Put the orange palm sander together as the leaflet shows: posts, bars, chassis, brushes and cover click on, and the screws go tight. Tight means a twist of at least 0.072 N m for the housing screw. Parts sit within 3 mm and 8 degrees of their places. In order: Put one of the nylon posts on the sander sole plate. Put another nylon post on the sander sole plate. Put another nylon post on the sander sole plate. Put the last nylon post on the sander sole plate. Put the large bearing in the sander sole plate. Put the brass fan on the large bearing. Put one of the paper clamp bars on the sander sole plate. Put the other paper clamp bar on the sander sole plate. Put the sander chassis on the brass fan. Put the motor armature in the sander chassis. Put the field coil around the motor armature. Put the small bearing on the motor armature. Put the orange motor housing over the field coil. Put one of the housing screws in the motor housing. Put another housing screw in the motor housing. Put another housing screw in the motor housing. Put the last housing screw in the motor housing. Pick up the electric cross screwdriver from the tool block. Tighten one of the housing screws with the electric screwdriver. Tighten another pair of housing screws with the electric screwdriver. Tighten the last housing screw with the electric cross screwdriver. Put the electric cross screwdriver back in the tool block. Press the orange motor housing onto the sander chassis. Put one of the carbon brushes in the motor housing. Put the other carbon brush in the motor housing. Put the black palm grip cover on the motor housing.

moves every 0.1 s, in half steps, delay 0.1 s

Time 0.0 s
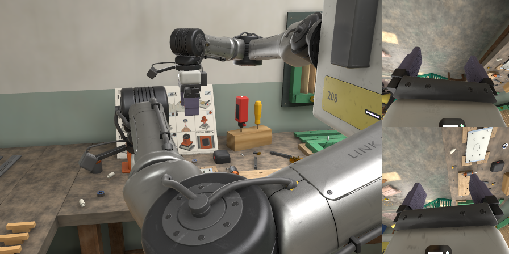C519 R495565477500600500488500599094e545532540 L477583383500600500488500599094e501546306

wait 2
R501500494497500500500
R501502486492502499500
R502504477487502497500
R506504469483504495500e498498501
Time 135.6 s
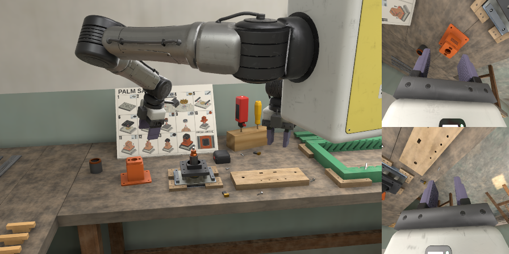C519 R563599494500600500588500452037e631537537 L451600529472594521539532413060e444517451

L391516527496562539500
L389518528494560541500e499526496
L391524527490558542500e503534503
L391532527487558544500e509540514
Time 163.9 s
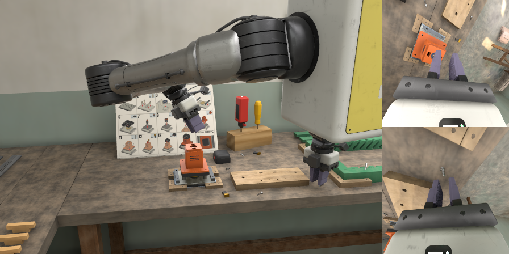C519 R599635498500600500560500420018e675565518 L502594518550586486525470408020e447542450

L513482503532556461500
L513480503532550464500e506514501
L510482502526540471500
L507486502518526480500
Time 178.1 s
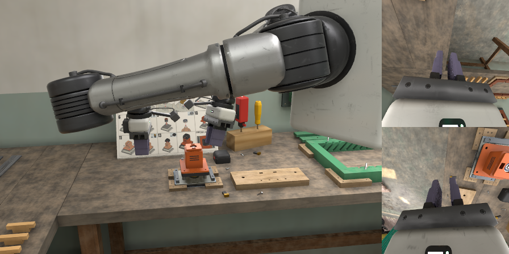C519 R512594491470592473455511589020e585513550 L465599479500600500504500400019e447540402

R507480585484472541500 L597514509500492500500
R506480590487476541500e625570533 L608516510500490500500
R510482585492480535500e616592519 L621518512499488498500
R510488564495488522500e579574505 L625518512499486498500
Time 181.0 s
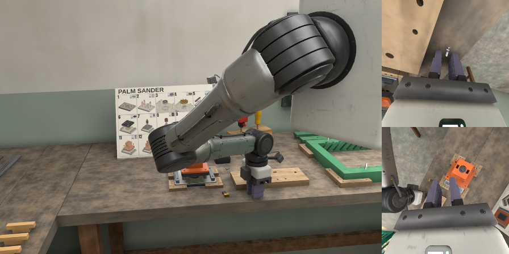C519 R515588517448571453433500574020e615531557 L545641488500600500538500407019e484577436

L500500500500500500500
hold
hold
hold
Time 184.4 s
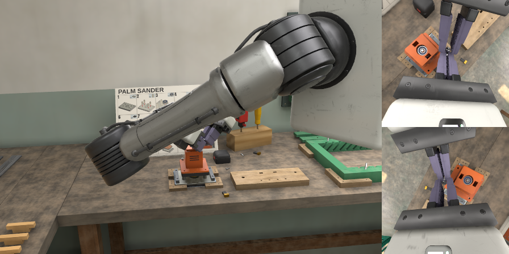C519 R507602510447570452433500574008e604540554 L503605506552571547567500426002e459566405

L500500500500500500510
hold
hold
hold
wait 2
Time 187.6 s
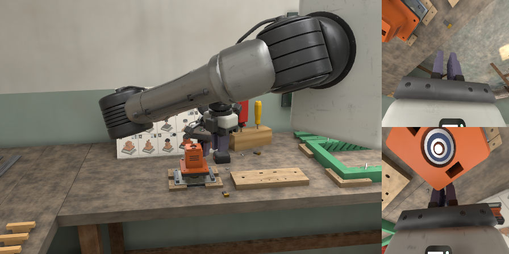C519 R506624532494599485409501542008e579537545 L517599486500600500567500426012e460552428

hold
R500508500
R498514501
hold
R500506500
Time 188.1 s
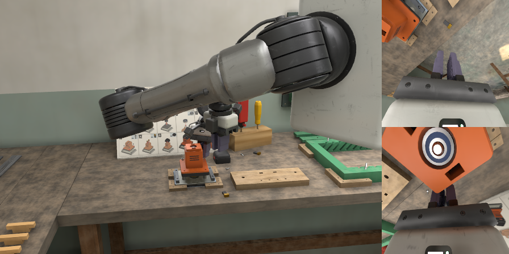C519 R506625532494599485409501542008e579538545 L517599486500600500567500426012e460552428

hold
hold
R500500500500500500510
R500500500500500500507
hold
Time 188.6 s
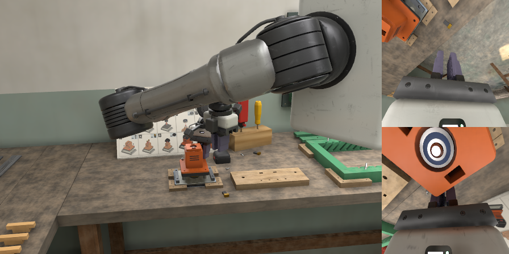C519 R506626532494599485409501542008e579538545 L517599486500600500567500426012e460552428

hold
hold
hold
R500488500
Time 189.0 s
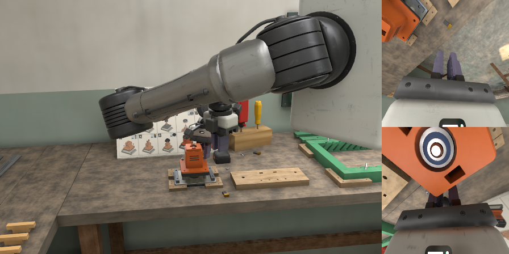C519 R506626532494599485409501542015e579538545 L517599486500600500567500426012e460552428

R500466500
R500446500
R500434500e509454514
R501434502500500500504e514452514
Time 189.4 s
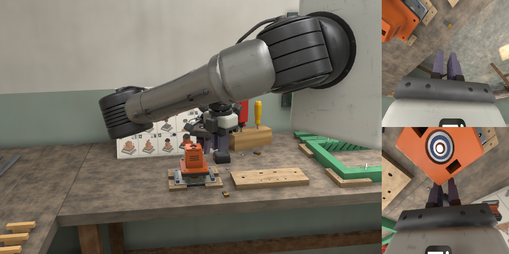C519 R506615532494599485409501542015e580532547 L517599486500600500567500426012e460552428

R508444504502502499500e516460513
R530470509503508497500e523470515
R561502518506516495500
R584536524511522491500
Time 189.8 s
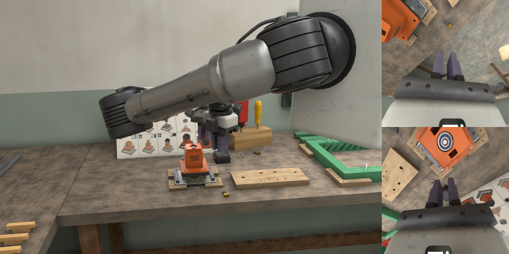C519 R510608534494599487411501546018e586525551 L517599486500600500567500426012e460552428

R594562527512526490500
R581582524512526493500
R561596518511522494500e516540500
R539588510509516495500e497542493
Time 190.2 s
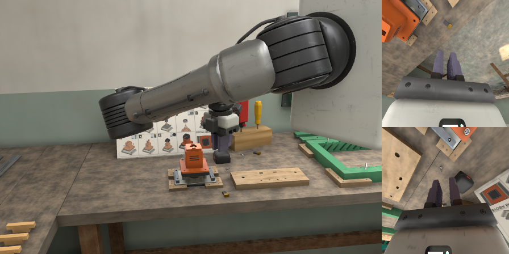C519 R528623539499600497421501562019e594530553 L517599486500600500567500426012e460552428

R515562503e494532492
R504536502
R498518501
R498508501
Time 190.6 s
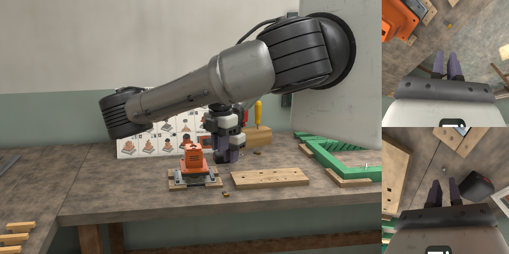C519 R532635540500600500424500566019e593536552 L517599486500600500567500426012e460552428

hold
hold
hold
R499510498500502500500
R499520498500504500500e503526495
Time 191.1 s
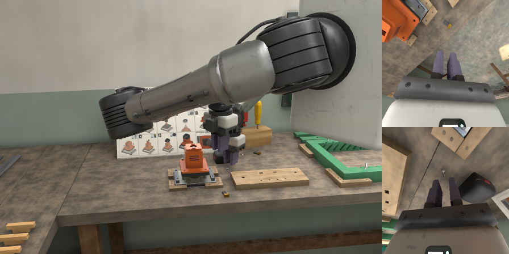C519 R531635540500600500424500566019e592537551 L517599486500600500567500426012e460552428

R500524497500504500500e509530495
R503520500e507524497
R500514500
R498508501501500502481
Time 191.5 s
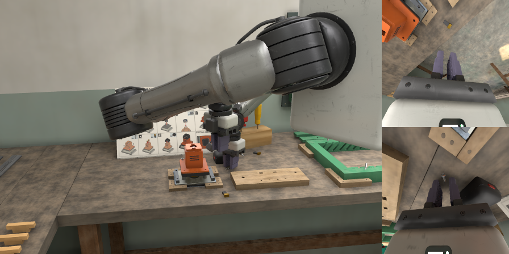C519 R532640540500600500426500567019e593542550 L517599486500600500567500426012e460552428

hold
hold
hold
hold
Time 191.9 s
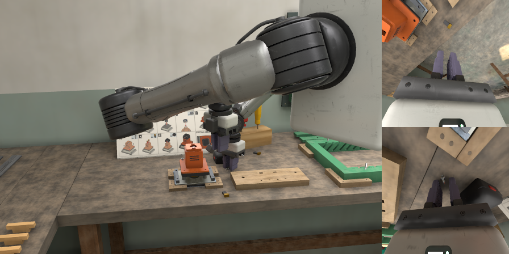C519 R531641540500600500426499567015e593542550 L517599486500600500567500426012e460552428

hold
hold
hold
hold
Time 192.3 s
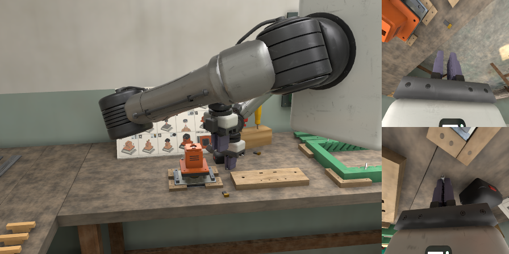C519 R531641540500600500426499567002e593542550 L517599486500600500567500426012e460552428

hold
R500478500 L486496514502506490508
R499454498498504504500 L469492528508514478500
R487426490494514518500 L453486538514522463500
R477410475487522531500 L446482544519528454500
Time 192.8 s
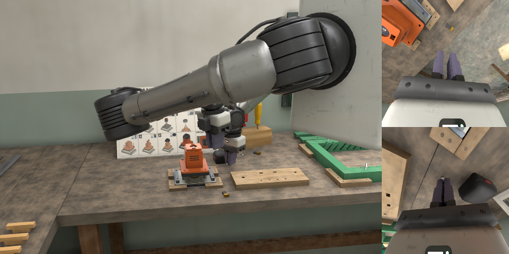C519 R530632539494600499429497571002e598537553 L511597492516599505559495420019e457552422

R465414454482530541500e554470518 L445480547524532447500
R452430438477536547500 L447480546528532446500
R442444426471536550500 L450484543532528451500
R441454421467534548500 L459492541532524456500
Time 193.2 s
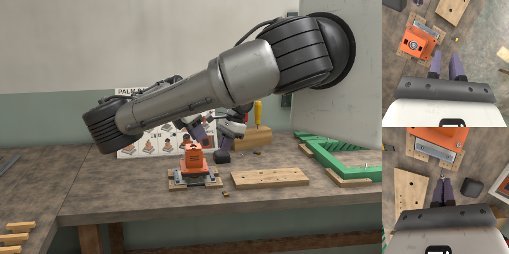C519 R519614524456589487454490589002e608536555 L498593502557580517535495406020e456556415

R442456419467530545500 L484508531523516468500
R445456423470526540500 L506522521515510483500
R459466443477516526500 L519530510506504492500
R475478466489508514500 L519528505503502497500
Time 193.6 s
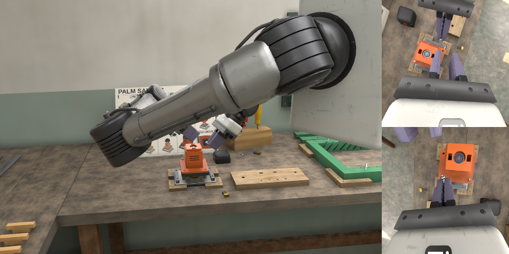C519 R510607511435573481470499595002e611548553 L499597506568571520528499404020e460562416

R487486484495504507500 L514518504
R495494494 L508510504
R497498497498500501500
hold
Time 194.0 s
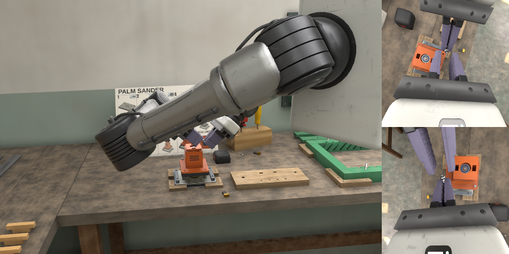C519 R508605509432571480472500596002e611550552 L501600507568571520528500404020e461564417

hold
hold
L506508501
L511516501501498502500
L511516501
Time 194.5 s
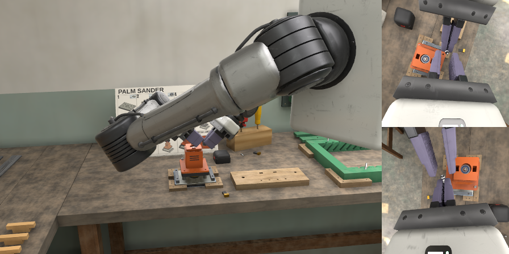C519 R508605509432571480472500596002e611550552 L502601507568571521528501404020e462565416

L506508501498500501480
L500502500
hold
hold
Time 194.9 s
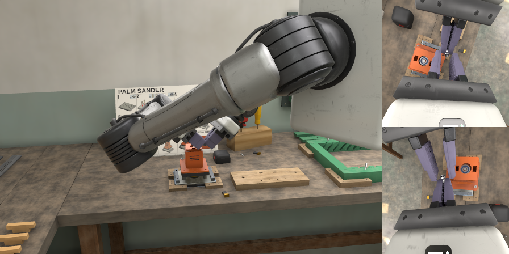C519 R508605509432571480472500596002e611550552 L503602507567571520528500404012e462565417

hold
hold
R500500500500500500510
hold
hold
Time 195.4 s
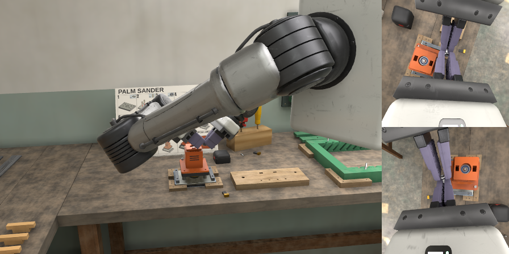C519 R508605509432571480472500596002e611550552 L503602507567571520529500404008e462565417

hold
hold
hold
R523494510497504497500 L493490498500498503500e490486498
R548490521494510492506 L481482495496496508500
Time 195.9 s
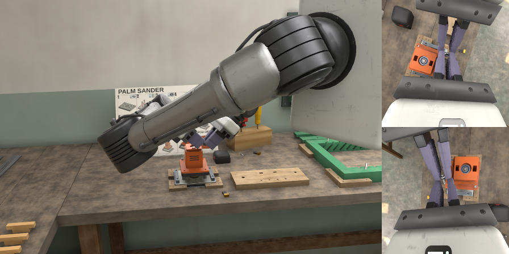C519 R508605509432571480472500596012e612550552 L502602507567571520529500404008e461564417

R566494549484524477500e554466516 L468488495488490520500
R572502573475540463500e552454517 L459504494479482535500
R571508587473550457500e549462512 L452516495475474549500
R565516589473554457500e538470508 L449526495473470555500
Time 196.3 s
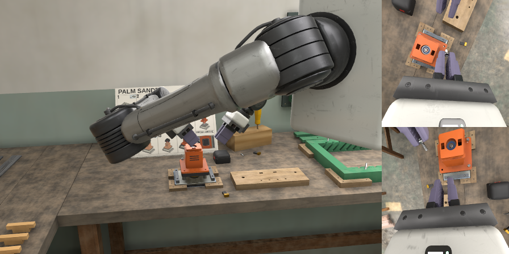C519 R523604521443581484496517599017e624542555 L495601506550585518539496408008e457556418

R559522589476558458500 L457536494476470553500
R555526590482560458500 L467544498484474544500
R552532586486560460500 L483558498490484526500
R550538583488562460500 L494568499
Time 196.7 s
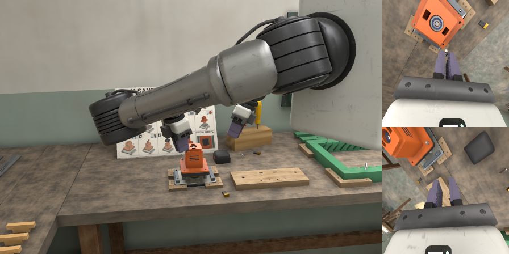C519 R535609540465593490544526586018e628539556 L487609505514598510557500418008e458553423

R548546582493564462500e487500500 L500562500
R546558579497564464500e479506499 L500548500
R538576569501560466500 L499528498
R529590551504554471500
